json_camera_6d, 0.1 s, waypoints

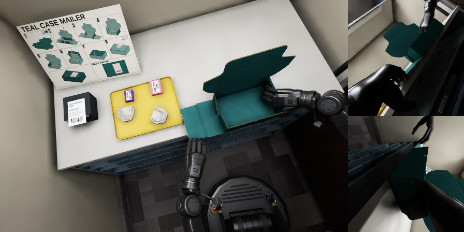R 403 -94 858, -12 -46 88, -96 28 1, 6, tips 15 37 124, 21 58 125, 4 59 124, -12 60 121, -28 62 109. L 94 140 836, 1 -39 92, -25 89 38, 63, tips 15 -8 124, 21 -86 125, 3 -85 125, -13 -87 122, -28 -89 109. Base. Camera 1704, -10 -32 -94
{"right": {"position": [0.403, -0.094, 0.858], "rotation": [0.252, 0.842, 0.476, -0.960, 0.279, 0.014], "gripper": 0.006, "thumb": [0.015, 0.037, 0.124], "index": [0.021, 0.058, 0.125], "middle": [0.004, 0.059, 0.124], "ring": [-0.012, 0.060, 0.121], "little": [-0.028, 0.062, 0.109]}, "left": {"position": [0.094, 0.140, 0.836], "rotation": [0.968, 0.237, 0.089, -0.252, 0.888, 0.384], "gripper": 0.063, "thumb": [0.015, -0.008, 0.124], "index": [0.021, -0.086, 0.125], "middle": [0.003, -0.085, 0.125], "ring": [-0.013, -0.087, 0.122], "little": [-0.028, -0.089, 0.109]}, "base": [0.000, 0.000, 0.000]}

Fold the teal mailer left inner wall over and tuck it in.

{"right": {"position": [0.406, -0.088, 0.871], "rotation": [0.259, 0.822, 0.507, -0.955, 0.298, 0.005], "gripper": 0.000, "thumb": [0.017, 0.051, 0.119], "index": [0.021, 0.054, 0.123], "middle": [0.004, 0.058, 0.124], "ring": [-0.012, 0.060, 0.121], "little": [-0.028, 0.062, 0.109]}, "left": {"position": [0.087, 0.099, 0.852], "rotation": [0.979, 0.184, 0.083, -0.201, 0.904, 0.378], "gripper": 0.061, "thumb": [0.015, -0.009, 0.125], "index": [0.021, -0.085, 0.125], "middle": [0.004, -0.085, 0.126], "ring": [-0.013, -0.085, 0.122], "little": [-0.027, -0.087, 0.109]}, "base": [0.000, 0.000, -0.001]}
